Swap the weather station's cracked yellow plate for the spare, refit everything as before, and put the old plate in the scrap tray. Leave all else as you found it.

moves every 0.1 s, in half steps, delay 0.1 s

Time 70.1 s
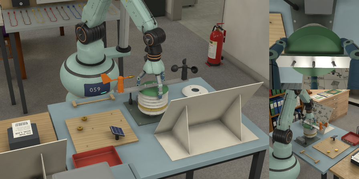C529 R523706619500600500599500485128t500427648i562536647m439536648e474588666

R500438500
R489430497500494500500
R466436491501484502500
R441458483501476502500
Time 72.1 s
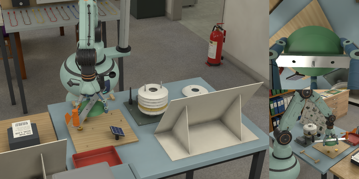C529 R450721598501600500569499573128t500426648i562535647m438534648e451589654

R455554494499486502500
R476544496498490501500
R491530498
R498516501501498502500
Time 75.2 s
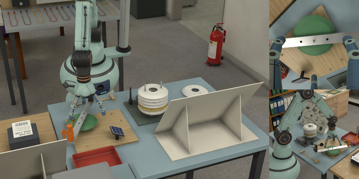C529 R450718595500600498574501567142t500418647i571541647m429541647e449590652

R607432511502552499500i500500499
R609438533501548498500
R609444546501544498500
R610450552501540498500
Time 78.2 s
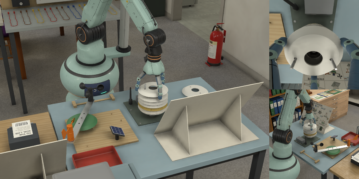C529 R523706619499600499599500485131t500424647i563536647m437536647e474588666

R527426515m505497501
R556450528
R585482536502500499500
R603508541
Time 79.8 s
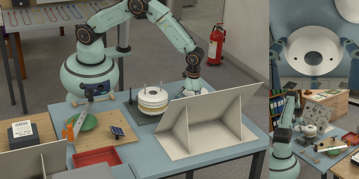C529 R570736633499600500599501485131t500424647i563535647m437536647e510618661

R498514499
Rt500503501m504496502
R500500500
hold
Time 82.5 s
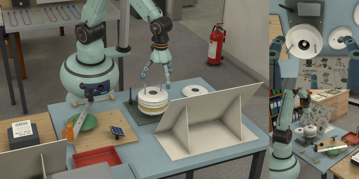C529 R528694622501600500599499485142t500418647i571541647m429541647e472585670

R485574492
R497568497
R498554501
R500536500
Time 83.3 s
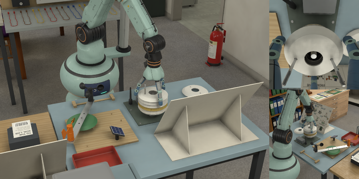C529 R523714619500600500599500485142t500418647i571541647m429541647e477591663

Rt500512500i490494500m510494500
hold
Rt500510499i491495499m508495499
Rt500498500i501500500m499501500
Rt500500502i496498503m503498503
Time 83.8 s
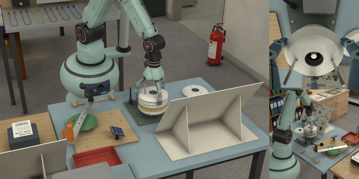C529 R523714619500600500599500485131t500427646i564537646m436537647e477591663

Rm504498503
R500494500t500505501i493496502m507496502
R500486500i494497500m506497500
R500468500i495497500
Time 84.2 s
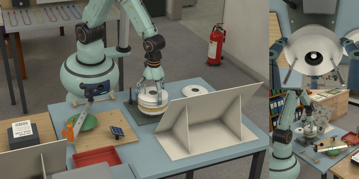C529 R523713619500600500599500485132t500425648i563537648m436537648e477591663

R500446500
R500428500
R500422500m505497502
R512426507
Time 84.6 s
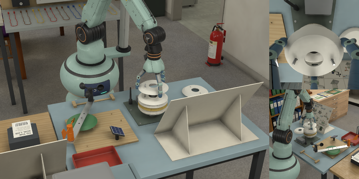C529 R523702619500600500599500485131t500426647i563537647m437537647e473587668

R536436519
R562458536
R583490558
R591526566
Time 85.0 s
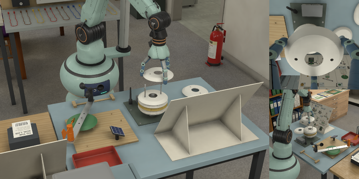C529 R530689624500600500599500485131t500426647i563537647m437537647e471584673

R588552562
R583572551
R579586536
R573594517i495496502m505496501
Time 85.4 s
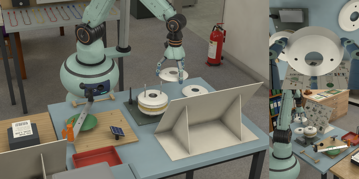C529 R549698637499600500599501485131t500426647i563537647m437537647e484590672

R570602497
R563604480
R553600466
R538588464
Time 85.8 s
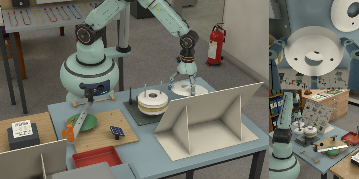C529 R564719638499600500599501485131t500426647i564536647m437536647e501605667

R520572474
R506554486
R502536493
R499518498
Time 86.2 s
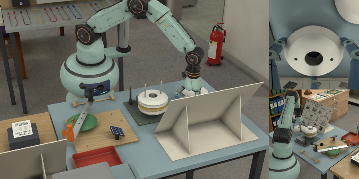C529 R570735633499600500599501485131t500426647i564536647m437536647e510618662

R498508501
hold
hold
hold
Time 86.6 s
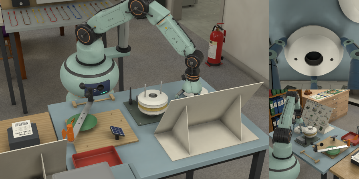C529 R570738632500600500599500485131t500425647i564536647m437536647e510619661

Rt500502501i497498501m502498501
Rt500499500i500500501m500500501
Rt500498500i502501500m498501500
Rt500496500i504502500m497502500
Rt500493500i506504500m494504500
Rt500495500
Ri503502500m497502500
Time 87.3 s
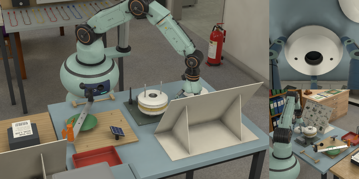C529 R570738632500600500599500485141t500420647i568539647m432538647e510619661

hold
R500492500
R500478500
R493452498i500500499m500500499
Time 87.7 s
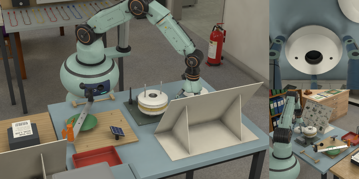C529 R570737632500600500599500485142t500418647i571541647m429541647e510618661

R482424495
R460402492
R438394488m499501500
R423394484
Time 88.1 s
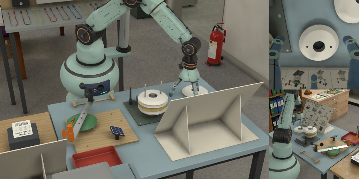C529 R564719631500600500599500485142t500418647i571541646m429540646e503608664

R414400481
R404412475
R391428468
R386456466
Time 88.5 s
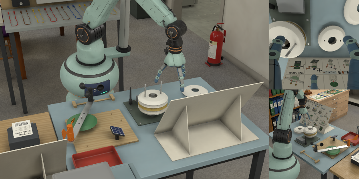C529 R544698626501600500599499485142t500418647i571541646m428541647e484592668

R388486465
R411526473
R454570486
R488592495
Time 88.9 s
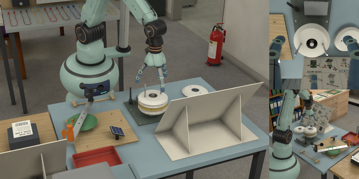C529 R523699620501600500599499485142t500418647i571541646m429541647e472585670

R499582498
R500564500
R500544500
R500526500
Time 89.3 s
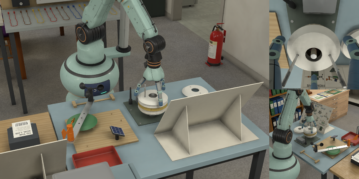C529 R523715619500600500599500485142t500418647i571541646m429541647e478591663

R498512501
hold
hold
hold
Rt500512500i489494501m511494500
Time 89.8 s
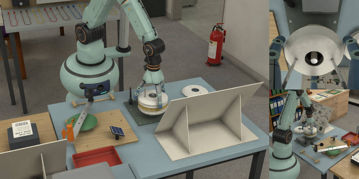C529 R523718619500600500599500485142t500418647i571541646m429541647e479593661

hold
Rt500510499i490494500m509495499
Rt500500501i500500501m499501500
Rt500500502i496497503m503498503
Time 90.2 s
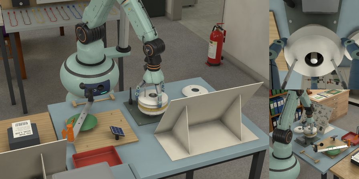C529 R523718619500600500599500485130t500427646i563537646m437537646e479593661

hold
R502492499t500504500i493495501m506496501
R500480500t500505500i494496500m505497500
R500458500
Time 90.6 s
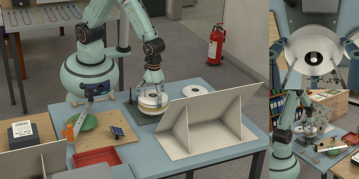C529 R523717619500600500599500485131t500425647i563536648m437536648e479592661

R500432500
R500414500
R500408500500498500500
R517416501
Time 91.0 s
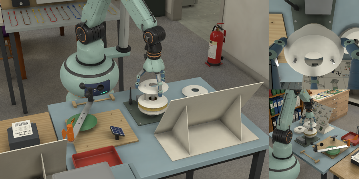C529 R523701619500600500599500485131t500426647i563536647m437536647e473587667

R550430507
R583460516
R609496525
R616530534
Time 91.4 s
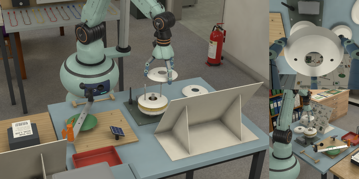C529 R536689622500600500599500486131t500426647i563536647m437536647e474586671

R609558540
R596580537
R584598532
R569608522
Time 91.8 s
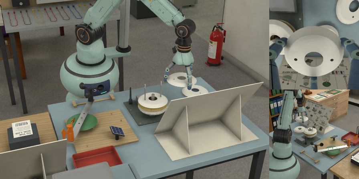C529 R559703630499600500599501486131t500426647i563536647m437536647e491596668

R555614511
R541608505
R523588500
R508566498i495495501m504498501
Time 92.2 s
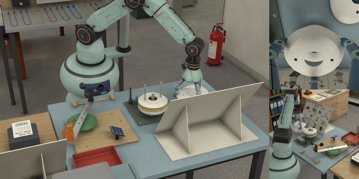C529 R569726633499600500599501486131t500426647i563536647m437536647e505611664

R501542498
R500522500
R498510501
hold
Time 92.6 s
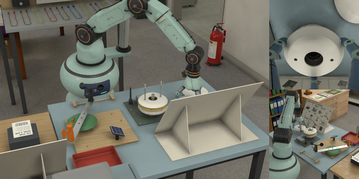C529 R570734633500600500599500486131t500426647i563535646m437536647e509616662

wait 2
Rt500503501i497498501m502499501
Rt500499500i500500501m500500501
Rt500498500i502501500m498501500
Rt500496500i503502500m497502500
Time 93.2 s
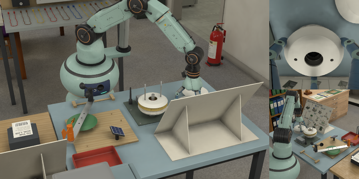C529 R570734632500600500599500486132t500425647i564536646m436537647e509616662

Rt500493500i508505500m493504500
Ri507504500
Rt500497500i503503500m497502500
hold
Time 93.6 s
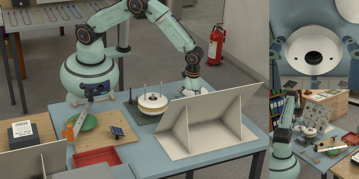C529 R570734632500600500599500486142t500418647i572541646m429541647e509616662

R500492500t500501500i499500500
R500478500
R493454498
R477426494
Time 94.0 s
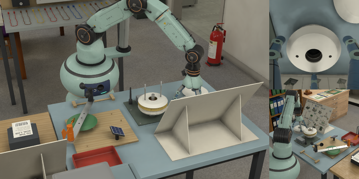C529 R570730632500600500599500486142t500418647i571541647m429541647e508615662

R452408491
R425404486
R409404480
R404406477
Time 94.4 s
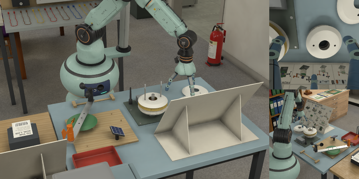C529 R557711630501600499599499486142t500418647i571541646m429541647e497602665

R399420474
R389438469
R391468467
R400506468
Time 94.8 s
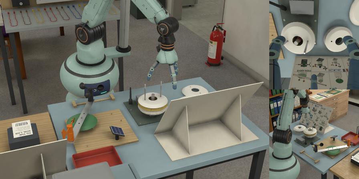C529 R535695623501600500599499486142t500418647i571541646m429541647e478588669

R431552478
R470592488
R495602497
R502588499
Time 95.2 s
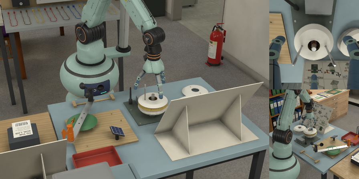C529 R523708619500600500599500486142t500418647i571541646m429541647e474588666

R500564500
R498544501
R500526500
R502510499
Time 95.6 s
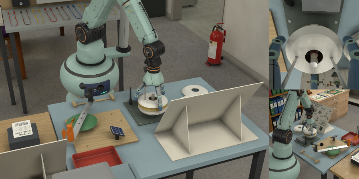C529 R523721619500600500599500486142t500418647i571541646m429541647e480594660

R500502500
hold
hold
Rt500512500i489494500m510494500
hold
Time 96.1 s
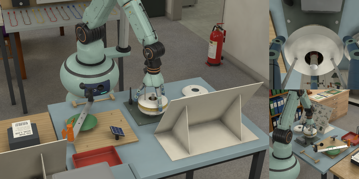C529 R523722619500600500599500486142t500419647i571541647m430541647e480594660

Rt500511500i490494500m509495499
Rt500500501i500499501m499501500
Rt500500502i495497503m503498502
hold
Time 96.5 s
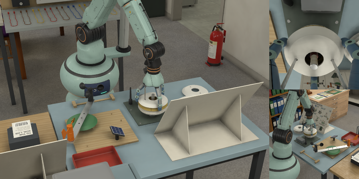C529 R523722619500600500599500486133t500426647i564537646m436537647e480594660

R500492500t500505501i493495502m506496502
R500476500i494496501m505497501
R500450500m505498501
R500418500
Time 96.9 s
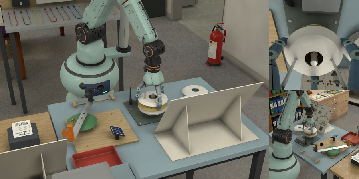C529 R523718619500600500599500486131t500426647i563537647m437536648e479593661

R500398500i494496501
R500394500m505497501
R518410503
R548432509
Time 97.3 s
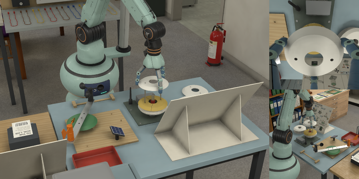C529 R523696619500600500599500486131t500425647i563536647m437536647e472586669

R583464516
R608492521
R614520528
R611546533
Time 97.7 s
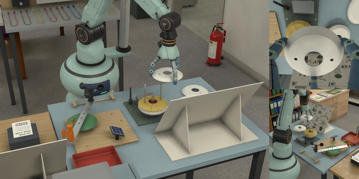C529 R542690623499600500599500486131t500426647i563536647m437536647e477588670

R599570532
R585590530
R569602522
R554606516
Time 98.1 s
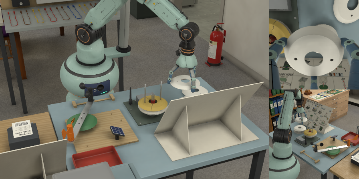C529 R562707630499600500599501486131t500426647i563536647m437536647e494599667

R538598510
R523582506i495495502
R509560502
R502538499
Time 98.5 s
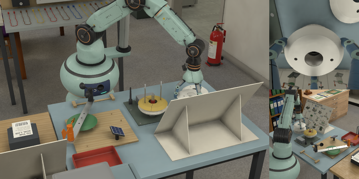C529 R570726633499600500599501486131t500426647i563536647m437536647e506612664

R499520498
R500508500
hold
R498500501m504496501
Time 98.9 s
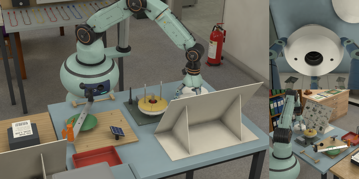C529 R570730632500600500599500486131t500425647i564536647m437536647e508614663

hold
Rt500502501i497498501m502498501
Rt500501500i501500500m500501500
Rt500498500i502501500m498502500
Rt500496500i504502500m497502500
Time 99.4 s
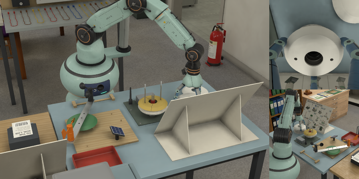C529 R570730632500600500599500486133t500425647i565536647m436536647e508614663

Rt500493500i506504500m494504500
Rm495503500
hold
Rm499501500
R500494500t500501500
